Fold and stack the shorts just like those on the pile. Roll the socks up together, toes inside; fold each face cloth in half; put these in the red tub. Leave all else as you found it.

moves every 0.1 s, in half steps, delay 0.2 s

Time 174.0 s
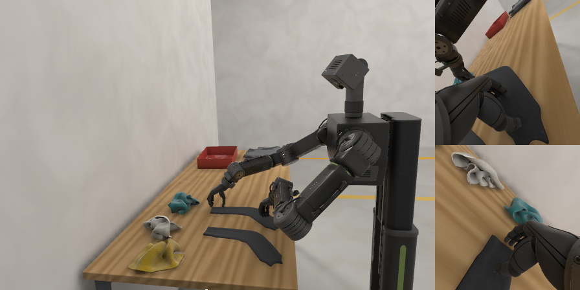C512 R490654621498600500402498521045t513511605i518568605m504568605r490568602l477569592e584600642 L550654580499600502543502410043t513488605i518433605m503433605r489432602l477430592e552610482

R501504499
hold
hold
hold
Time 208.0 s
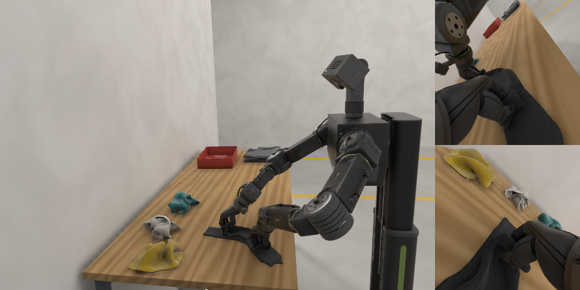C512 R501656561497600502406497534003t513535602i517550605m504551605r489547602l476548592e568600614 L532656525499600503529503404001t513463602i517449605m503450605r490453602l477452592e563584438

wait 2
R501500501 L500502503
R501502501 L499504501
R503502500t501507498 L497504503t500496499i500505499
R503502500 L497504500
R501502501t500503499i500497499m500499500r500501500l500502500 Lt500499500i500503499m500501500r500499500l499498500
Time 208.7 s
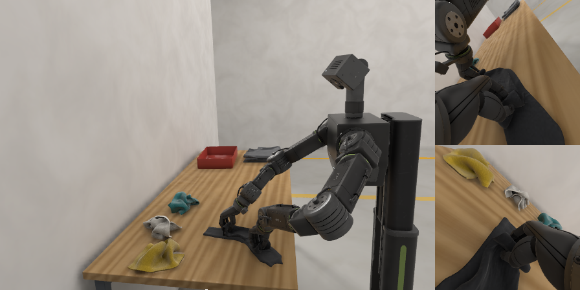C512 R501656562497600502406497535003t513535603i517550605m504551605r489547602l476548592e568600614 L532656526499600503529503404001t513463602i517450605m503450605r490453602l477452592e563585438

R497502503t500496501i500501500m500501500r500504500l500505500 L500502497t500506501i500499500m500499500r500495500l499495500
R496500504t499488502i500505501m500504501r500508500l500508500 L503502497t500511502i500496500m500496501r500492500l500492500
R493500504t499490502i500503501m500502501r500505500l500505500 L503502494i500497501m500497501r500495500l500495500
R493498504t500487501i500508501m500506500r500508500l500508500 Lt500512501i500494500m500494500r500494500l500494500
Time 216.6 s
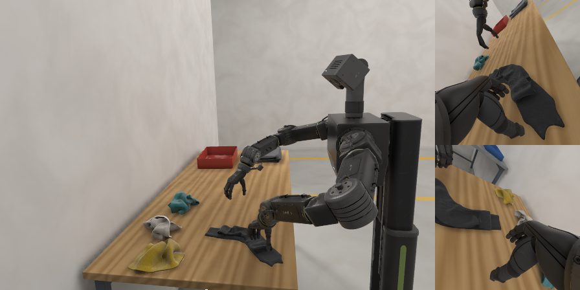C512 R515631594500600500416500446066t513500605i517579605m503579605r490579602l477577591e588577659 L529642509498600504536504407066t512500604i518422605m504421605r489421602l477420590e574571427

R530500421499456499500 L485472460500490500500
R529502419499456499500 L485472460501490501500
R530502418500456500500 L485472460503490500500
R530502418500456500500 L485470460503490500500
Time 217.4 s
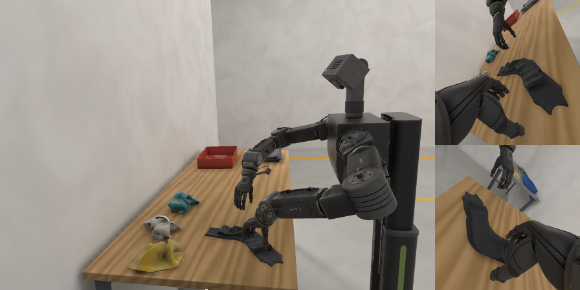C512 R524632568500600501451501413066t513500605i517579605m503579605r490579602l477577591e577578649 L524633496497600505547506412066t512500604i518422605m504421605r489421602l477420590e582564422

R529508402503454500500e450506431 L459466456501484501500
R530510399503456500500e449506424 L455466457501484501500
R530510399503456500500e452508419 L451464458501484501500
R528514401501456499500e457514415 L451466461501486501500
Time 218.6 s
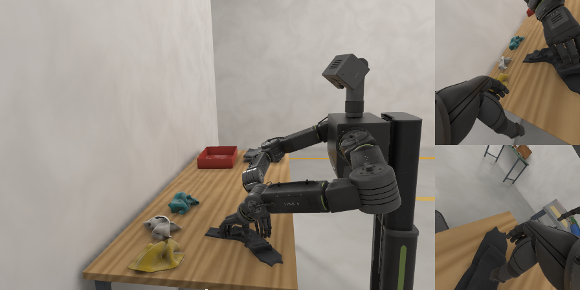C512 R535641525500600506521506402066t513500605i517579605m503579605r490579602l477577591e560585611 L506621481494600506567508426066t512500604i518422605m504421605r489421602l477420590e583561422

R509544481501484501500
R509528489
R506514495
hold
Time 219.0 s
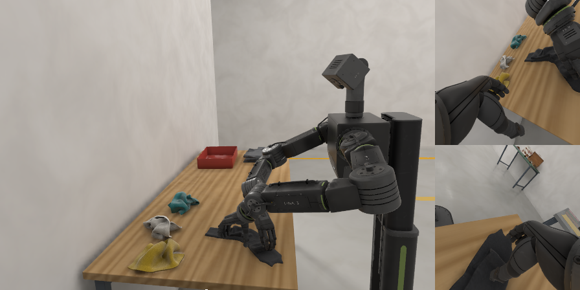C512 R536649521499600507531507405066t513500605i517579605m503579605r490579602l477577591e561589604 L505621481494600506567508426066t512500604i518422605m504421605r489421602l477420590e583561422

hold
hold
R501506501
R500514503499498501500
R500522503
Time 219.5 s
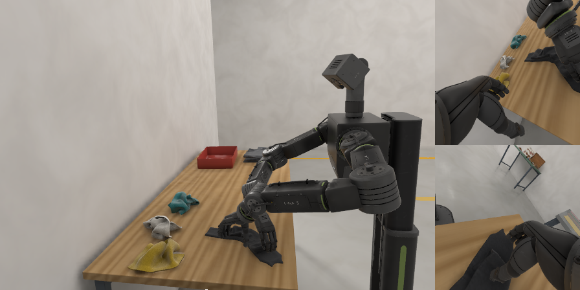C512 R537650520499600507532507405066t513500605i517579605m503579605r490579602l477577591e561590603 L505621481494600506567508426066t512500604i518422605m504421605r489421602l477420590e583561422

R500524503
R500526503499500501500
R500524503
R500518503499500501500
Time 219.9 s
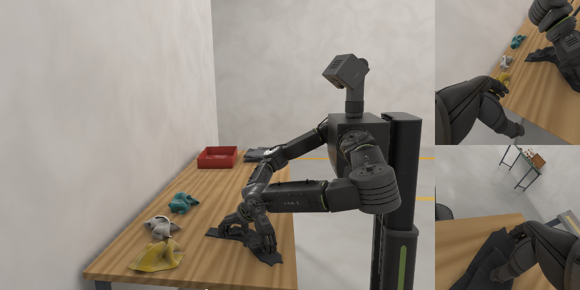C512 R536653520498600506532506406066t513500605i517579605m503579605r490579602l477577591e562592602 L505621481494600506567508426066t512500604i518422605m504421605r489421602l477420590e583561422

hold
hold
hold
hold
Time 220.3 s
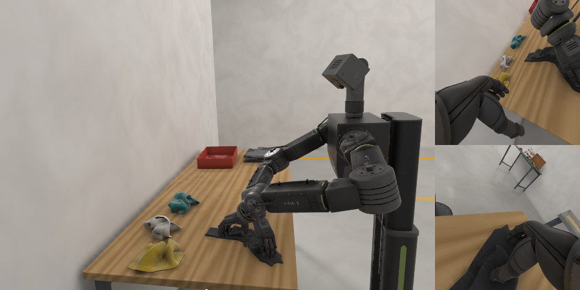C512 R536656521498600505532506406066t513500605i517579605m503579605r490579602l477577591e562593602 L505621481494600506567508426066t512500604i518422605m504421605r489421602l477420590e583561422

hold
R501502501
R501504501
hold
R503504500
R501504501
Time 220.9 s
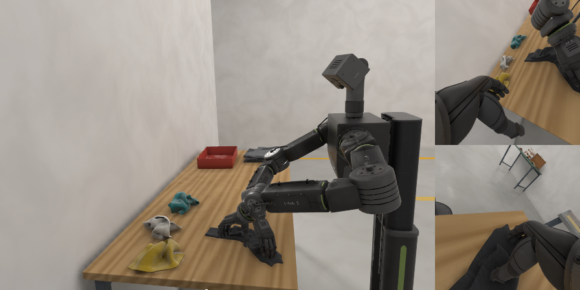C512 R536656521498600505532506406066t513500605i517579605m503579605r490579602l477577591e562594602 L505621481494600506567508426066t512500604i518422605m504421605r489421602l477420590e583561422

hold
hold
R503502503
hold
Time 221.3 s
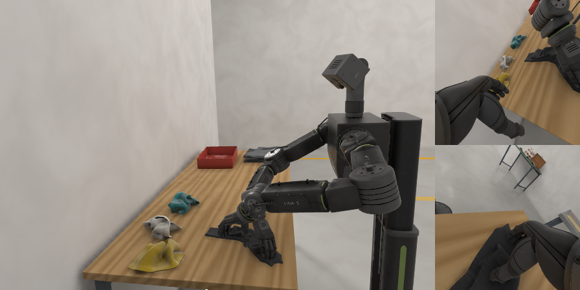C512 R536657521498600505532506406066t513500605i517579605m503579605r490579602l477577591e563594602 L505621481494600506567508426066t512500604i518422605m504421605r489421602l477420590e583561422

Rr500496500l500501500
R501502501t500505500i500497500m500499500r500494500l500498501
Rt500501500i500498500m500498500r500498500l500501500
Rt500502500m500499500r500497500l500499500
Rt500508500i500496500m500496500r500497500l500498500
Rt500502500i500499500m500499500r500499500l499500500
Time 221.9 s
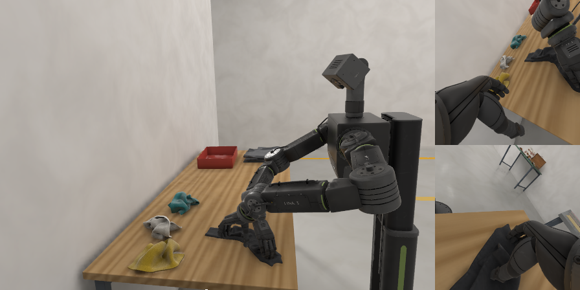C512 R536657521498600505532506406064t513501605i517577605m503578605r490575602l477576591e563594602 L505621481494600506567508426066t512500604i518422605m504421605r489421602l477420590e583561422

R504502502t500507500i500496500m500498500r500498500l499500500
Rt500500499i500499500r499500500l499503499
Rt500505500i500497500m500498500r500497500l500499499
R501502501t500502500m500498500r500499500l500501499
R501502501t500504500m500499500r500497500l499499499
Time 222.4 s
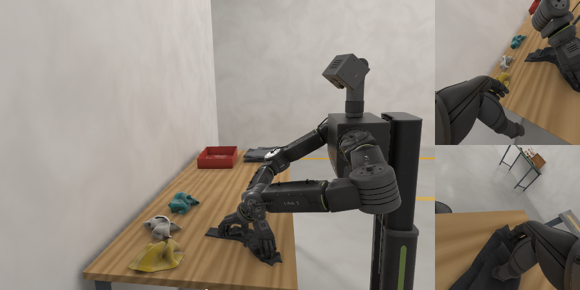C512 R536657521498600505532506406058t512505604i517574605m503576605r490573602l477572592e563594602 L505621481494600506567508426066t512500604i518422605m504421605r489421602l477420590e583561422

Rt501509500i500496500m500497500l499500499
R501504501t500501500i501500500m500500501r499500500l499503499
Rt500507500i500496500m500498500r500497500l499501498
Rt500501500i500498500m500498500r500499500l499505498
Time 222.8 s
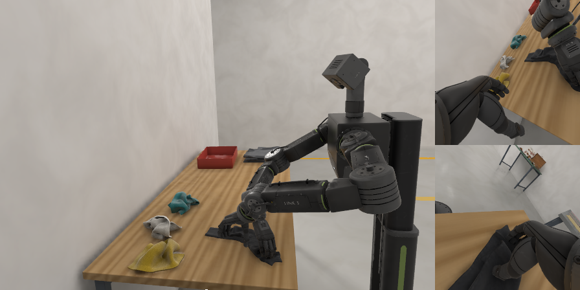C512 R536657521498600505532506406052t513508604i517572605m503574605r489570602l478568593e563594601 L505621481494600506567508426066t512500604i518422605m504421605r489421602l477420590e583561422

Rt500502500i500499500m500499500r500497500l500500498
R503502503t500508500i500496500m500498500r500498500l500499499
Rt500501500i500498500m500496500r500501500l500501500
Rt500505500i500497500m500499500r500498500l500498500
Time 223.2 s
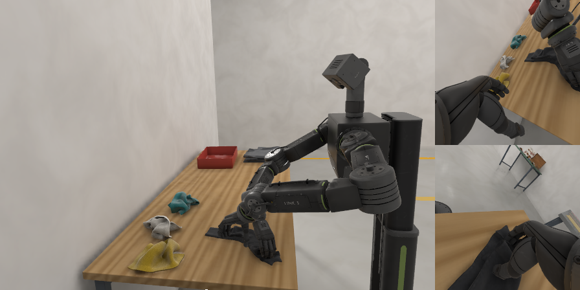C512 R536657521498600505532506406051t513509604i517571605m504573605r489568602l477570591e563594601 L505621481494600506567509426066t512500604i518422605m504421605r489421602l477420590e583561422

Rt500502500i500498500m500498500r500499500l500499500
Rt500501500i500499500m500500501r500497500l500497500
R503504500t501507500i500496500m500498500r500497500l500497500
Rt500502500i500498500r500501500l500501500
Rt501504500m500499500r500498500l500498500
R501502501t501508499i500496500m500498500r500498500l500498500
Rt500503500i500498500m500495500r500499500l500499500
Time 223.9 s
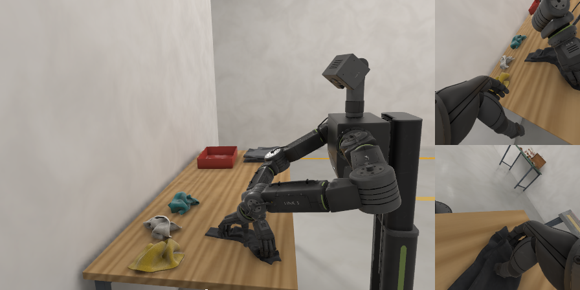C512 R536657521498600505532506406044t512511604i517567605m504569605r489565602l477567592e563594601 L505621481494600506567509426066t512500604i518422605m504421605r489421602l477420590e583561422

Rt500504500i500498500m500499500r500498500l500498500
Rt501509499i500495499m500497500r500497500l500497500
Rt500503500i500497500m500496500r500498500l500498500
Rt500503500i500499500m500499500r500497500l500497500
R504502502t500508499i500497500m500498500r500497500l500497500
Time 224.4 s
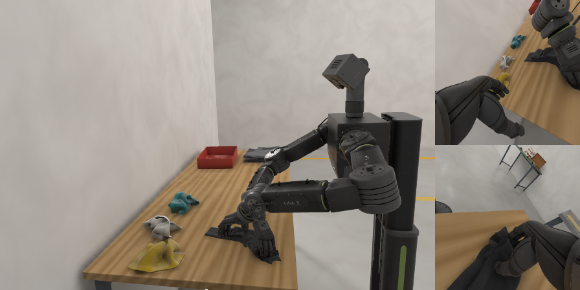C512 R536657521498600506532506406037t513515604i517563605m504566605r489563602l477564592e563594601 L505621481494600506567508426066t512500604i518422605m504421605r489421602l477420590e583561422

Rt500500501i501500500m500501500r500499500l500499500
Rt500505500i500498500m500499500r500497500l500498500
Rt500500501m500498500r500500499l500501500
R501504501t501502500i500499500m500500501r500498500l500498500
Rt501508499i500497500m500499500r500498500l500498500
Rt500501500i500499500m500497500r500501500l500501500
